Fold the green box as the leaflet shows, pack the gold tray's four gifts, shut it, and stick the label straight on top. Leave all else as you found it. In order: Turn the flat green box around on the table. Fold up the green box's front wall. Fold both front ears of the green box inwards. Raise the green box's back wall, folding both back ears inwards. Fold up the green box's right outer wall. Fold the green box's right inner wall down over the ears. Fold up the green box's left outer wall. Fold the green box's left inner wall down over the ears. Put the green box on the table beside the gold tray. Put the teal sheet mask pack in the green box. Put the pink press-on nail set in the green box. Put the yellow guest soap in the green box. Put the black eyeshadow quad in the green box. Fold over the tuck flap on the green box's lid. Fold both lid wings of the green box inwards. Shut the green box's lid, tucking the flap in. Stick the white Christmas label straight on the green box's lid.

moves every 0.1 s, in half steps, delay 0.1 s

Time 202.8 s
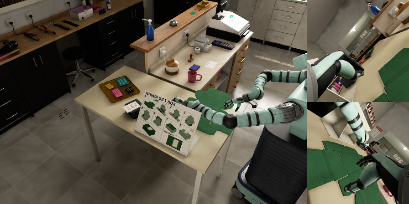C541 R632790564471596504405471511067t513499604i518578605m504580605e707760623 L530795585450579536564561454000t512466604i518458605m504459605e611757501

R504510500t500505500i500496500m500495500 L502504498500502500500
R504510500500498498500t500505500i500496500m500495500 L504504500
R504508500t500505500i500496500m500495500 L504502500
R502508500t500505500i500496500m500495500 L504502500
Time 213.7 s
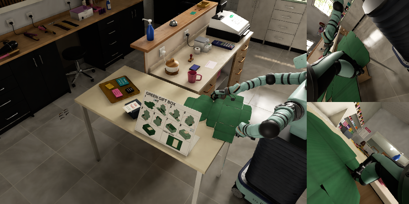C541 R612812619454589508413454515000t507533601i516529600m503541606e722774633 L638813521491599508467504406000t512454600i517466602m503460604e637717447

Rt501502500
hold
Lt505481487i498514491m501510494
Lt504487492i499510494m501507495
R497498490 L500496496t504490495i499508496m501506497
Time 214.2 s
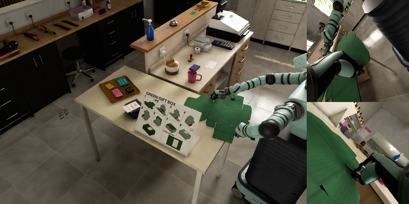C541 R612812619454589508413454515000t507532602i516529600m503541606e722774633 L637813521491599508467504406000t512453599i517466602m503460604e637717447

R499490494 L499486492t503497499i500501499m500501498
R502478498i506512505 L497476490t502511503i501490502m500493500
R514466502500498500500t500494501i506517507m500507501 L489468491500494500500t501519504i501483503m500488501
R533458508500494498500t499482502i503523505m499518501 L474466497498488498500t501520505i501484503m500489501
